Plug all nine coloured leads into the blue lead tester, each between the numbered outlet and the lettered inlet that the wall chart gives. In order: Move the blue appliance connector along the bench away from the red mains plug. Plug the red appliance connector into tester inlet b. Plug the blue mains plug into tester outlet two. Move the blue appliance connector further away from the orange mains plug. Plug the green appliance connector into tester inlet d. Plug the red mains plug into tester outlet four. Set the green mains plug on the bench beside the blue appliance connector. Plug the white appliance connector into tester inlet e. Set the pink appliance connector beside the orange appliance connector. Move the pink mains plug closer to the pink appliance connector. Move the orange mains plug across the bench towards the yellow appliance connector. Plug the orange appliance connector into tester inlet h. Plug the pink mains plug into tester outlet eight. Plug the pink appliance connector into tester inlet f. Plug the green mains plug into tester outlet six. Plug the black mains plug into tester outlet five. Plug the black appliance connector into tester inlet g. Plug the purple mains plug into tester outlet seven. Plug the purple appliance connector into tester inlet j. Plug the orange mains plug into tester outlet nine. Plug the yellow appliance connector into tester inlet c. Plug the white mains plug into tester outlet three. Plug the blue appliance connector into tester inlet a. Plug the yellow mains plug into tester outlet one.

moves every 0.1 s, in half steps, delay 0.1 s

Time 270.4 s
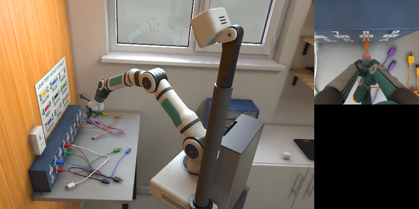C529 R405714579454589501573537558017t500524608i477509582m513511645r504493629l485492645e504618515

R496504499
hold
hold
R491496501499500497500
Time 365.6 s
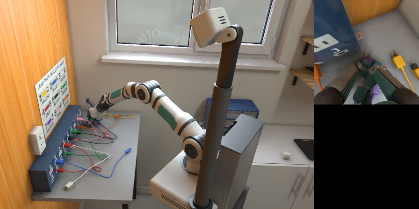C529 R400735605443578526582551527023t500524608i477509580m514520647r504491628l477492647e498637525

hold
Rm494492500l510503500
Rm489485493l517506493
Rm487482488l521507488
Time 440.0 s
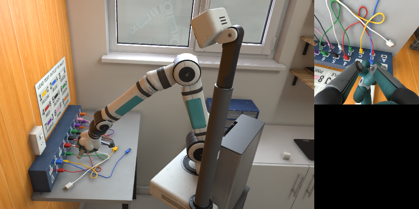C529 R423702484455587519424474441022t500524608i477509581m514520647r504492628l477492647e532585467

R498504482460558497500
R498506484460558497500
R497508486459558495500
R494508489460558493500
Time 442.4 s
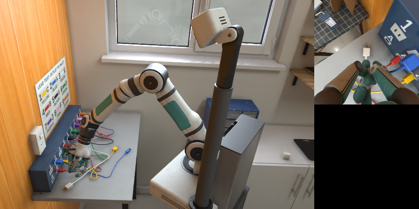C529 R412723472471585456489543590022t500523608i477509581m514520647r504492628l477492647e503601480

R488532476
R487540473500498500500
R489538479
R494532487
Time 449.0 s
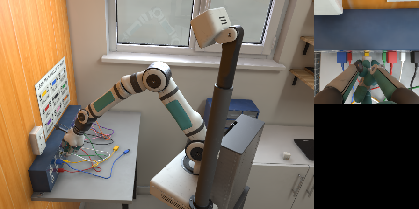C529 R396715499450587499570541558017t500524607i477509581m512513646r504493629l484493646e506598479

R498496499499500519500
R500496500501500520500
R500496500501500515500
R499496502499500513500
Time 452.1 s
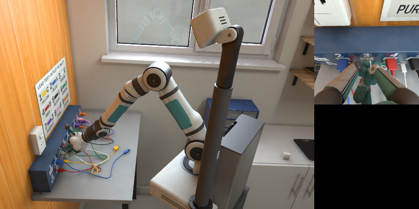C529 R393714499420560499548566558021t500524608i478509581m513518647r504492628l478493647e507598481

Rr509492486l499500499
hold
Rr505495492
Rr504496494
R511500500500500496500r504497495
R522502500502500490500r504497495
R526502499502500488500
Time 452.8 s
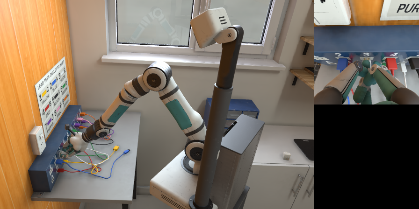C529 R394714499421561499550565558022t500523609i477509581m514520647r505492628l477493646e507598481

R523504500502500488500
R523508500501500487500
R523508500501500487500r504496494
R516504502
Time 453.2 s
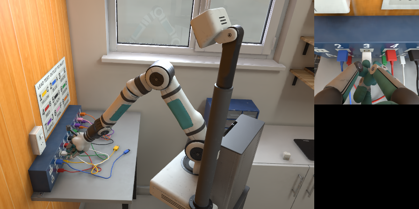C529 R399716499427568500555559559022t500524608i477509581m514520647r504492628l477493646e509596480

hold
hold
hold
Rm494491500l510503500
Rm487482488l521506488
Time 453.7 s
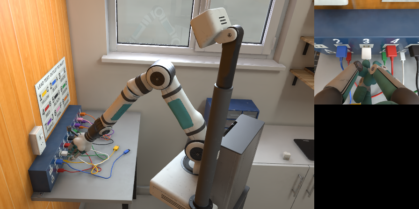C529 R401717499429571500557557559022t500523609i477509581m514520647r504492628l477493646e510596480

Rm487482488l521507488
Rm488483486l520506486
Rm488485484l518507484
hold
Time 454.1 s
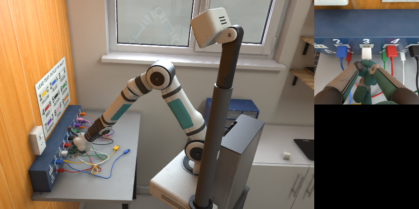C529 R401717499429571500557557559011t500524608i477509581m505506640r504492628l493497639e510596480

Rm488486484l517507484
Rm488486484
Rl517508484
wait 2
R496496500
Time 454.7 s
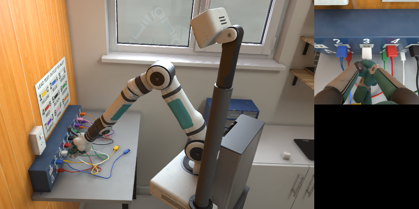C529 R401717499429571500557557559010t500524607i477509581m505504638r505492628l495496638e510596480

R487494499
R483494500m488486484
R477494500l517507484
R472494500l517507484
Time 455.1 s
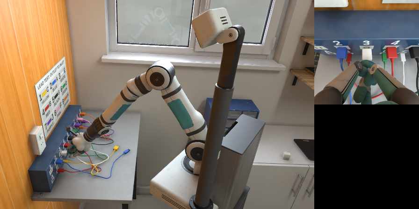C529 R400717499430571500558557559010t500524607i477509581m504505638r504492628l494498638e509597480

R468494500m490485484
R468494500m491484484
R466490500m493483484
R460490499l513502491
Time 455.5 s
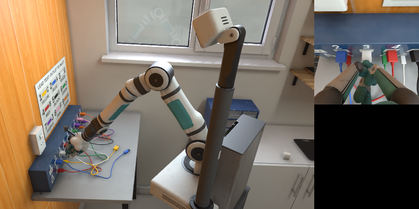C529 R397717499430571500558556559011t500524607i477509581m500508637r504492628l492502637e508598480

R455492500m496487491
R449494499
R446494501
R449496499
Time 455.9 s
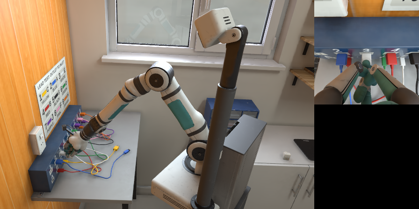C529 R396715499430572500558556559015t500524607i478509581m496514636r504493628l487507636e507598480

R453500499l512497495
R470502499m501488495
R489504500
R509506499
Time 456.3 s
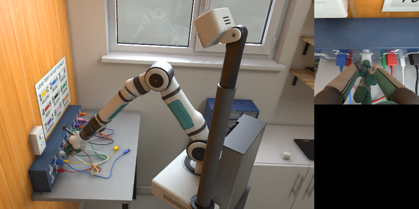C529 R396715499430572500558556559016t500524608i477509581m495515636r505492628l487508636e507598480

R522504500
R519502501
hold
hold
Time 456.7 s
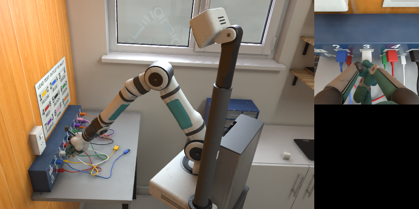C529 R398717499429571500557557559012t500524607i478509581m501509637r505492628l491502637e508597480

hold
Rm503498504l501496504
Rm512511509l486491509
hold
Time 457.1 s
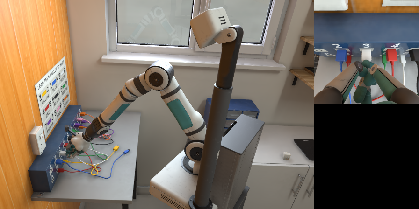C529 R398717499429571500557557559012t500524608i477509581m504508640r504492628l491499639e509597480

R503498499m508510505
Rm504504502
hold
hold
hold
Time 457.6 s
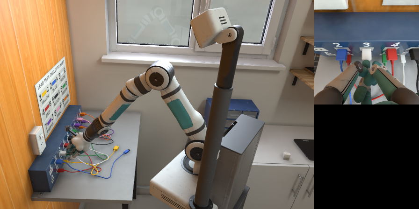C529 R399717499429571500557557559022t500524608i477509581m514519646r504493629l477493646e509597480

hold
R504496501
R504488501e500490500
R502476501e498478499
R502466501e497468501
R503458499e500462500
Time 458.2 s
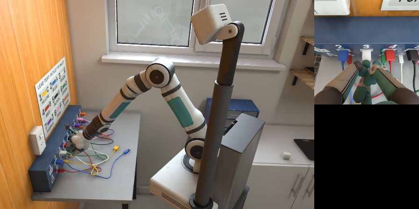C529 R399713499429571500557557559022t500523609i477509581m514519646r504492628l477493646e509594480

R503450499e505458498
R504450501e505458498
R504456501e500460500
R502456501e498460499
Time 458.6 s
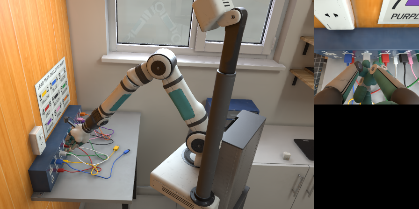C529 R399703499429571500557557559022t500524608i477509581m514519646r504492628l477493646e510585480

R502458501e497460501
R504458501e497460501
R504458500e498460499
R503456499e500460500
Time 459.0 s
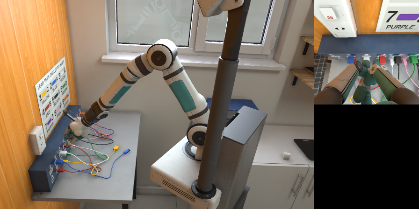C529 R399694499429571500557557559022t500524609i477509581m514519646r504492628l477493646e510576480

R502460501e497462501
R502460501e497462501
R504458501e500460500
R504456501e500460500
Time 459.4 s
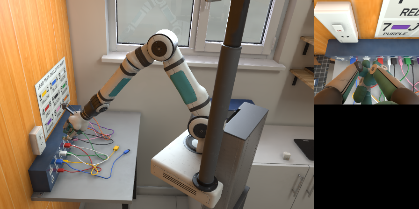C529 R399685499429571500557557559022t500523608i477509581m514519646r504492628l477493646e510567480

R504458501e498460499
R503458499e498460499
R503456499e498460499
R502458501e498460499
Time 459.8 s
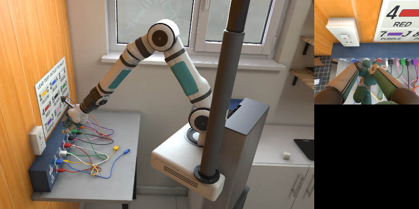C529 R399676499429571500557557559022t500524608i477509581m514519646r504492628l477493646e510558480

R504458501e497462501
R504464501e496462500
R504472501e490468503
R502484501e493480502
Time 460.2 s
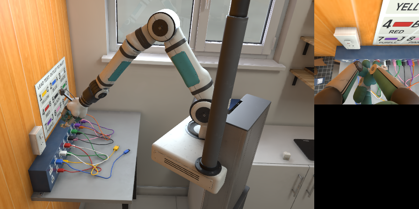C529 R399668499429571500557557559022t500523608i477509581m514519646r504492628l477493646e510549480

R503492499
R504496500
hold
hold
